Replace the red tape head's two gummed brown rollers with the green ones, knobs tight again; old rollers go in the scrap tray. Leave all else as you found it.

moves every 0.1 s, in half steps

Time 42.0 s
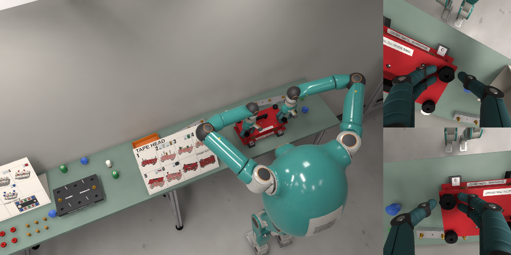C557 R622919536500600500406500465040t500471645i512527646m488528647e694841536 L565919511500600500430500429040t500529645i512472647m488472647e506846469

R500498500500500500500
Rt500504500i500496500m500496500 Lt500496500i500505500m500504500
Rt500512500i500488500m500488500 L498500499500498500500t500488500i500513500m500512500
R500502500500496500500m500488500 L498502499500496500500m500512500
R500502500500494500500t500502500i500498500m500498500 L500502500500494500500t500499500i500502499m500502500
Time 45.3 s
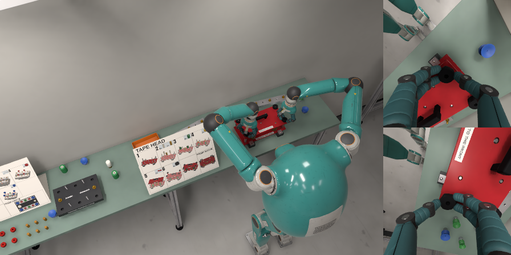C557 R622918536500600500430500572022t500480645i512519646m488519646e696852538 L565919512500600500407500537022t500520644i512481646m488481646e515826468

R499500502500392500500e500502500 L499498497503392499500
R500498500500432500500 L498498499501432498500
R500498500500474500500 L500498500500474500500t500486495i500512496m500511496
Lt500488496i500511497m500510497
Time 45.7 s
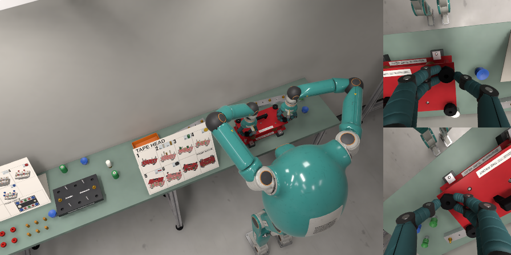C557 R622918536500600500401500517022t500480645i512519646m488519646e696852538 L565919511500600500403500475022t500520645i512481646m488481646e517823468

Lt500489496i500510497m500509497
Rt500514495i500489496m500489496 Lt500491497i500508498m500507498
R500500500500502500500t500505499i500496499m500496499 L500500500500502500500t500497499i500503499m500502499
R500500500500504500500t500499500i500501500m500501500 L500500500500504500500t500501500i500499500m500499500
R500500500500508500500t500498500i500502500m500502500 L498500499500508500500t500502500i500498500m500498500
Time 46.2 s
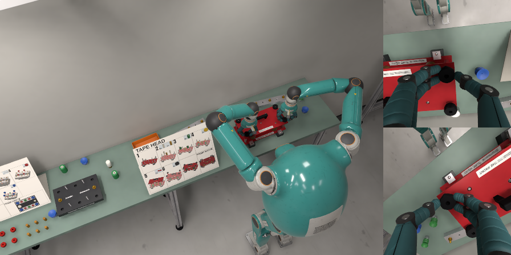C557 R622918536500600500402500519024t500479646i512520647m488520647e696852538 L565919511500600500403500476025t500522645i512480647m488480646e517823468

R500500500500520500500t500497500i500503500m500503500 L498500499499520502500t500503500i500497500m500497500
R500500500500558500500t500496500i500504500m500504500 L500500500497558501500t500504500i500496500m500496500
R498500499500594500500t500493500i500507500m500506500 L501500503497596501500t500505500i500493500m500494500e490516503
R499500497500612500500t500495500 L499500502499612502500t500504500i500495500
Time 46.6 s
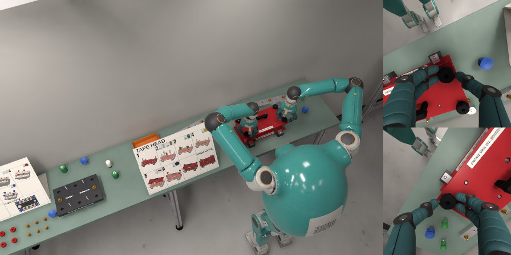C557 R622918536500600500417500556034t500474646i512524647m488525647e696852538 L565919512500600500401500517033t500526645i512475647m488475646e516825468

R499500497500618500500 L501498503499616502500
R500500500499618502500i500501500e498490499 L502500501497618501500
R497500501499618502500 L502500501497618501500t500501500
R498500499498618499500 L502502501497618501500e489514500
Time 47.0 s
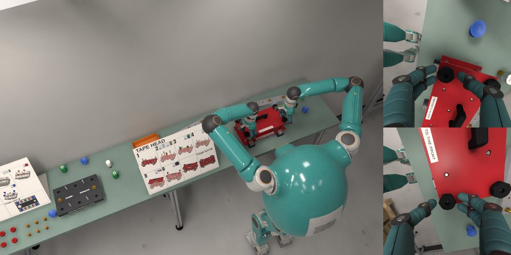C557 R622918536500600500489500599040t500471646i512528647m488528647e696850538 L565919512500600500449500586039t500528645i512472647m488472646e513830468

R498498499498618499500 L502498501499618502500
R499498502500618500500 L502498501499618502500
R500500500499618502500e499488497 L501502498497618501500
R497500501499618502500 L500500500497616501500
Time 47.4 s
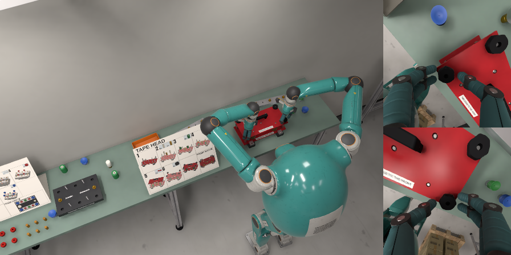C557 R622918536500600500569500572040t500471646i512528647m488528647e695848538 L566919512500600500533500594039t500529645i512472647m488472646e511834469

R499500502500618500500 L501500498497616501500e492512499
R499500502500616500500 L503500499497618501500
R499498502500616500500 L503500499497618501500
R500500500500618500500e501488498 L501502498497618501500
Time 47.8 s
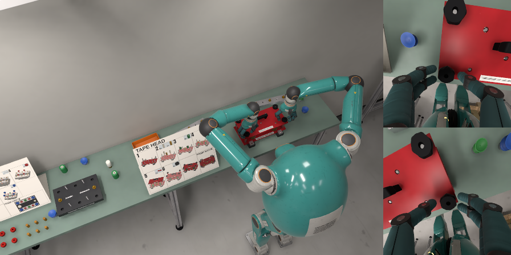C557 R621918536500600500600500504040t500471646i512528647m488528647e695847537 L566919512500600500589501545040t500529645i512472647m488472646e510837469

R502500501500618500500 L499500497500618500500
R502500501498618499500 L499498497500618500500e493510497
R501500503499618502500 L499500497497618501500
R501500503499618502500e500488496 L500500500497618501500
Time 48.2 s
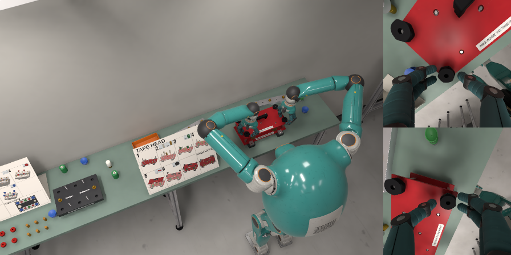C557 R622918536500600500559500419040t500471646i512528647m488528647e695845537 L566919511500600500587500451040t500529645i512472647m488472646e508840469

R502500501500618500500 L500500500497616501500
R501498498500618500500 L500500500499616502500
R501502498497618501500 L498502499497618501500e496510500
R502500501497616501500 L498500499497618501500
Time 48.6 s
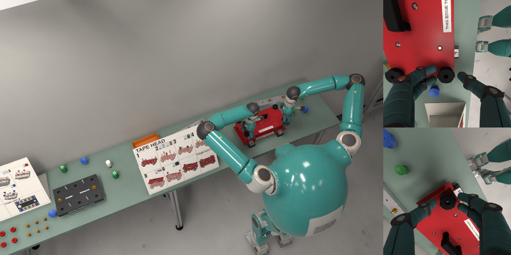C557 R622918536500600500476500403040t500471646i512528647m488528647e695843536 L566919511500600500518500402040t500529645i512472647m488472646e507843469

R502500501500616500500e497484497 L497500501499618502500
R503500499500618500500 L497500501499618502500
R501498498500610500500 L497498501497610501500
R501500498500570500500 L500500500498568499500
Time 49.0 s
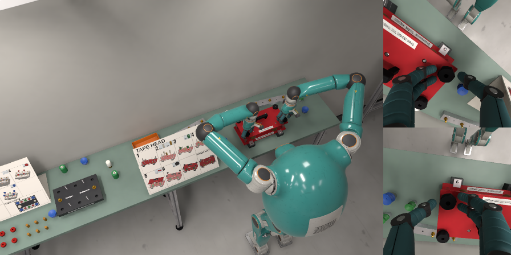C557 R622918536500600500411500454040t500471646i512528647m488528647e694840536 L565919511500600500438500422040t500529645i512472647m488472646e506846469

R500500500500526500500 L502500501500526500500e502496501
hold
L500500500
hold
hold
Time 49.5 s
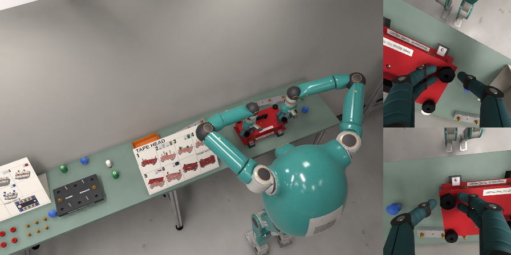C557 R622918536500600500406500465040t500471646i512528647m488528647e694840536 L565919511500600500429500429040t500529645i512472647m488472646e506846469

hold
R500502500 L500502500
hold
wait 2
R500500500500498500500t500509500i500491500m500491500 L500498500500498500500t500492500i500509499m500508500
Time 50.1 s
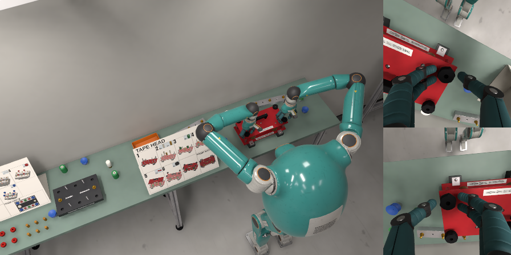C557 R622919536500600500406500465040t500471646i512528647m488528647e694840536 L565920511500600500429500429040t500529645i512472647m488472646e506846469

Rt500512500i500488500m500488500 L501498498500496500500t500489500i500513499m500512500
R501498498500494500500t500512500i500488500m500488500 L500498500500494500500t500489500i500512500m500512500
R501498498500490500500t500505499i500496499m500496499 L500500500500490500500t500498499i500502499m500502499
R500500500500482500500t500511495i500492496m500492496 L500500500500482500500t500492496i500506497m500505497
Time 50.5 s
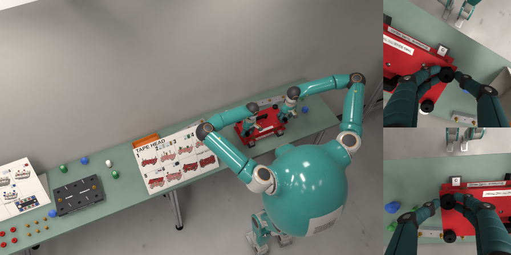C557 R622918536500600500408500461024t500479647i512520648m488520648e694840536 L565919511500600500432500427025t500522646i512480647m488480647e506846469

R500500500500470500500t500517492i500487494m500487494 L500500500500470500500t500485493i500511495m500511495
R500500500500438500500t500518491i500486494m500486494e500500500 L500500500501438498500t500482493i500513495m500513495
R498498499500404500500t500519492i500485495m500484495 L501498498503404499500i500514495m500514495
R498498499500388500500 L501498498503388499500m500513496e505482498
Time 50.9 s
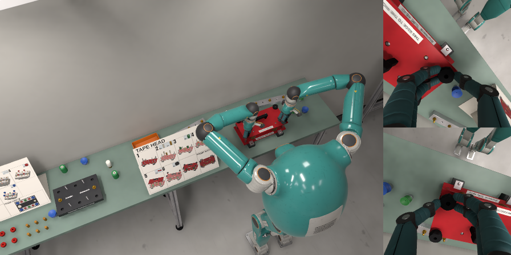C557 R622919536500600500427500432022t500480645i512519646m488519646e694841536 L565920511500600500462500408023t500520644i512480646m488480646e506845469

R498498499500384500500m500485495 L502498501501384498500
R498498499500384500500 L502498501501384498500
R498498499503384499500 L502498501503384499500
R498498499503384499500e499504502 L502498501503384499500e506482500
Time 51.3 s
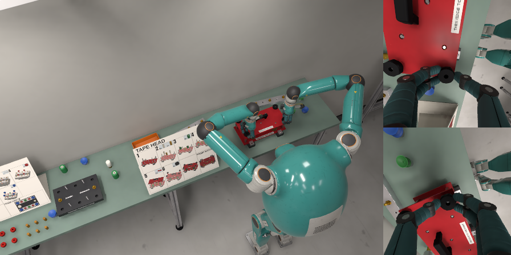C557 R622919536500600500503500400022t500480645i512519646m488519647e695844537 L566919511500600500544500410022t500520644i512481646m488480646e507843469

R498498499500384500500 L500498500503384499500
R498498499500384500500 L500498500503384499500
R499498497502382501500e500506500 L500498500501384498500e508484501
R499498497502382501500 L499498502501384498500
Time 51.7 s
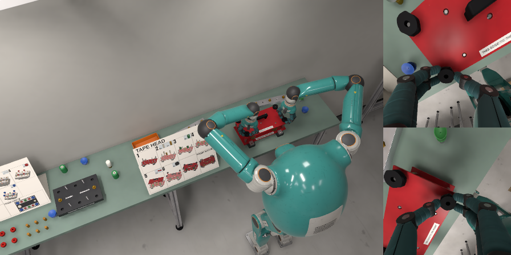C557 R622919536500600500578500437022t500480645i512519646m488519647e695846537 L566919511500600500597500475022t500520644i512481646m488480646e508839469

R499498497500384500500 L499498502503384499500
R499498497501384498500 L500498500502384501500e508486501
R501498498502384501500 L500498500501384498500
R501498498502384501500e504502500 L500498500501384498500e510480497
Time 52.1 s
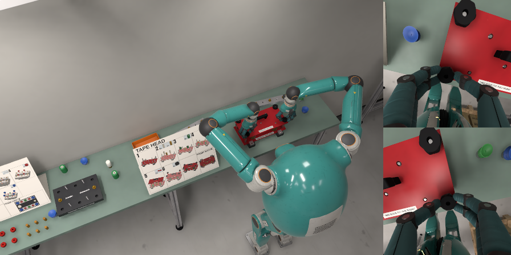C557 R621918536501600500598499519022t500480645i512519646m488519647e695848538 L566919512500600500582500557022t500520644i512481646m488480646e510836469

R501498498500384500500 L498498499503384499500
R501498498500384500500 L498498499502384501500
R501498498500384500500 L498498499501384498500e508480497
R501498498502384501500 L498498499503384499500
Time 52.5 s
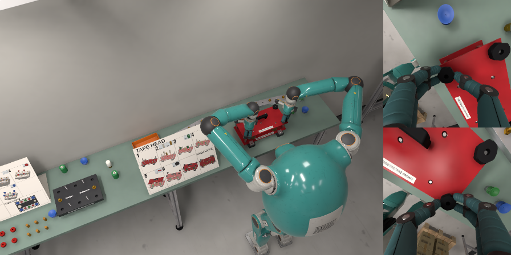C557 R622918536500600500540500592022t500480645i512519646m488519647e695849538 L566919512500600500499500600022t500520645i512481646m488480646e512832468

R501498498502384501500e503502499 L498498499503384499500
R502498501500384500500 L498498499501382498500
R502498501500384500500 L498498499501382498500
R500498500500384500500 L499498497502384501500e515476500
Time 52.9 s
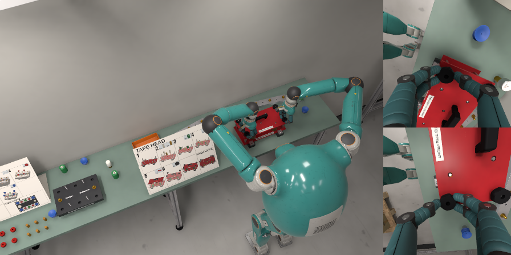C557 R622918536500600500457500590022t500480645i512519646m488519647e696851538 L565919512501600500423501564022t500520645i512481646m488480646e513829468

R500498500501384498500 L499498497502384501500
R500498500501384498500e499504502 L499498497503384499500
R500498500500390500500 L499498497501392498500
R500498500500430500500 L501498498500432500500e513482499
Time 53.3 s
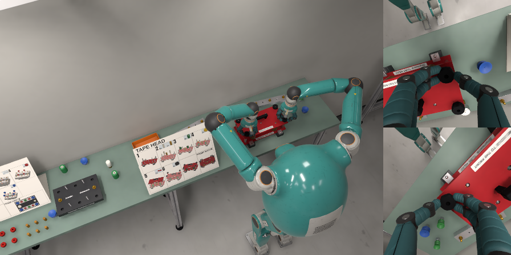C557 R622918536500600500404500528022t500480645i512519646m488519647e696853538 L565919511500600500401500486022t500520645i512481646m488480646e517824468

L500498500500474500500
hold
R500498500500500500500
hold
hold
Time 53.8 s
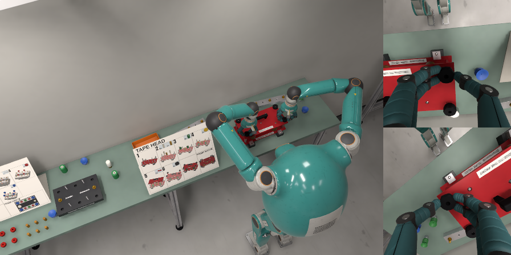C557 R622918536500600500401500517022t500480645i512519646m488519647e696853538 L565919511500600500403500474022t500520645i512481646m488480646e518823468

hold
hold
R500496500 L500496500
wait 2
Rt500514495i500489497m500488496 L500496500500502500500t500487495i500510497m500510497
R501496498500504500500t500505499i500496499m500496499 L500496500500504500500t500496499i500503499m500503499
R501496498500508500500t500499500i500501500m500501500 L500496500500508500500t500501500i500499500m500499500
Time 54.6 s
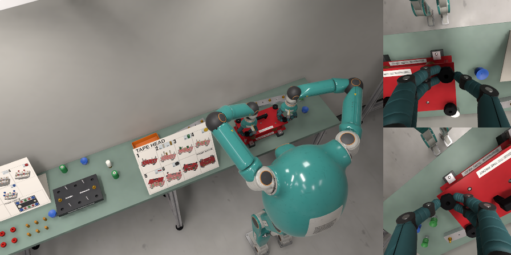C557 R622918536500600500402500518023t500480645i512520647m488520647e696853538 L565919511500600500403500476023t500521645i512480646m488480646e517823468

R501498498500518500500t500498500i500502500m500502500 L500496500500518500500t500502500i500498500m500498500
R501498498500552500500t500497499i500503499m500503499 L500498500499552502500t500503500i500497500m500497500
R498500499500586500500t500496499i500504499m500503499e498490499 L500500500499586502500t500504500i500496500m500496500
R498500499500602500500t500493500i500507500m500507500 L500502500497602501500t500505500i500495500m500495500
